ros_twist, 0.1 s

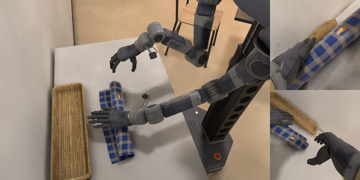R 496 -106 124, 18 -1 -98, 98 -5 18, 78, tips 15 0 124, 21 93 126, 4 93 126, -13 93 122, -27 95 107. L 603 94 -5, 41 -14 -90, -86 28 -43, 32, tips 58 -101 77, 27 -143 97, 4 -154 102, -18 -145 97, -40 -123 85. Base. Camera 606 608 904, -14 -59 -79, -97 23 0

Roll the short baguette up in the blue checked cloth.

right_twist: {linear: {x: -0.001, y: 0.003, z: 0.000}, angular: {x: 0.00, y: 0.00, z: 0.00}}
right_gripper: {position: 0.078}
right_thumb: {thumb_x: 0.000, thumb_y: 0.000, thumb_z: 0.000}
right_index: {index_x: 0.000, index_y: 0.000, index_z: 0.000}
right_middle: {middle_x: 0.000, middle_y: 0.000, middle_z: 0.000}
right_ring: {ring_x: 0.000, ring_y: 0.000, ring_z: 0.000}
right_little: {little_x: 0.000, little_y: 0.000, little_z: 0.000}
left_twist: {linear: {x: -0.010, y: -0.003, z: 0.044}, angular: {x: 0.00, y: 0.00, z: 0.00}}
left_gripper: {position: 0.032}
left_thumb: {thumb_x: 0.000, thumb_y: 0.000, thumb_z: 0.000}
left_index: {index_x: 0.000, index_y: 0.000, index_z: 0.000}
left_middle: {middle_x: 0.000, middle_y: 0.000, middle_z: 0.000}
left_ring: {ring_x: 0.000, ring_y: 0.000, ring_z: 0.000}
left_little: {little_x: 0.000, little_y: 0.000, little_z: 0.000}
cmd_vel: {linear: {x: 0.000, y: 0.000}, angular: {z: 0.00}}
